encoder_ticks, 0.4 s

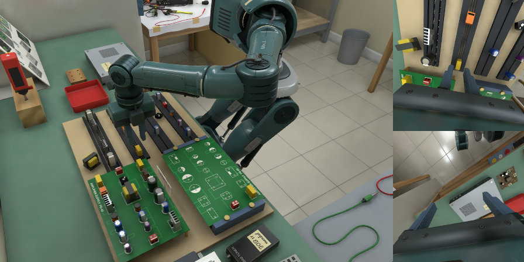R joints 116 55 -97 112 -71 97 -122, 401 -229 218, 0 0 -100, 0 100 0, 110. L joints 98 71 -102 101 -88 85 -40, 438 387 79, 0 0 -100, -93 -36 0, 25. Torso joints 344. Base. Camera 372 1035 656, -12 -74 -66, -99 15 0
3368,2669,940,3325,1242,3154,659,110,3168,2859,883,3198,1043,3015,1596,25,344,0,0,2048

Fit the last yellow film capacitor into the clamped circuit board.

3368,2669,940,3325,1242,3154,659,110,3151,2861,878,3199,1034,2995,1595,25,344,0,0,2048
